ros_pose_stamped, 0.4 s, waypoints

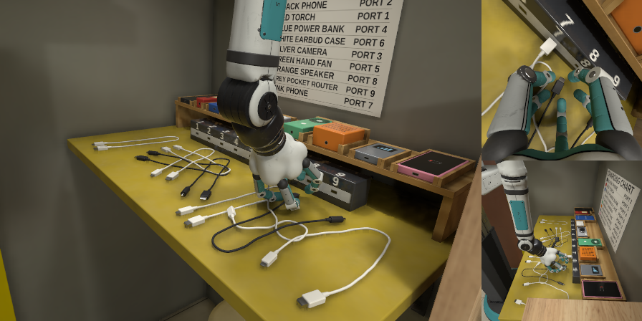R 510 -190 29, 64 12 -76, -6 -98 -21, 45, tips 0 -30 147, 29 -9 146, 18 25 147, -18 24 146, -29 -8 146. Base. Camera 28 -582 300, 62 71 -34, 77 -64 5
pose: {position: {x: 0.5105, y: -0.1900, z: 0.0293}, orientation: {x: -0.935, y: 0.064, z: -0.339, w: 0.088}}
gripper: {position: 0.0448}
thumb: {thumb_x: 0.0000, thumb_y: -0.0304, thumb_z: 0.1466}
index: {index_x: 0.0287, index_y: -0.0093, index_z: 0.1465}
middle: {middle_x: 0.0179, middle_y: 0.0247, middle_z: 0.1467}
ring: {ring_x: -0.0180, ring_y: 0.0244, ring_z: 0.1464}
little: {little_x: -0.0286, little_y: -0.0082, little_z: 0.1464}
base: {forward: 0.0000, left: 0.0000, turn_left: 0.000}

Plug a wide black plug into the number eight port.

pose: {position: {x: 0.5198, y: -0.1871, z: 0.0297}, orientation: {x: -0.921, y: 0.061, z: -0.373, w: 0.095}}
gripper: {position: 0.0451}
thumb: {thumb_x: 0.0000, thumb_y: -0.0307, thumb_z: 0.1467}
index: {index_x: 0.0291, index_y: -0.0097, index_z: 0.1470}
middle: {middle_x: 0.0179, middle_y: 0.0250, middle_z: 0.1468}
ring: {ring_x: -0.0184, ring_y: 0.0251, ring_z: 0.1468}
little: {little_x: -0.0292, little_y: -0.0099, little_z: 0.1469}
